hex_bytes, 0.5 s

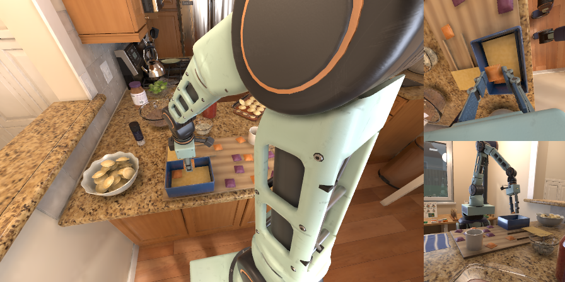R -94 504 412, -4 97 23, 17 23 -96, 42. Base. Camera 1552, 0 68 73, 100 0 0

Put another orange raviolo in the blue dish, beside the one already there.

7CF81086E80C7F8803B53800800800
